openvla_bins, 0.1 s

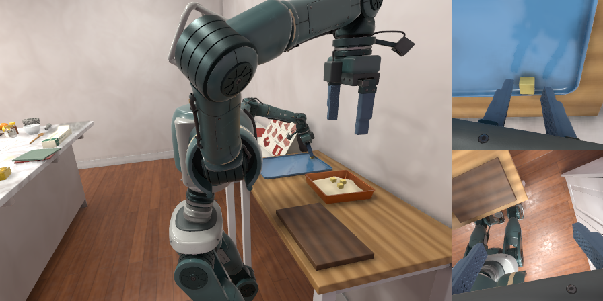R 238 -60 525, 5 94 33, 5 33 -94, 110. L 471 12 1471, 39 88 27, 15 -35 93, 36. Base. Camera 563, -5 -94 -33

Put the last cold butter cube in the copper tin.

128 128 128 128 128 128 255 128 131 129 128 128 128 84 128 128 128
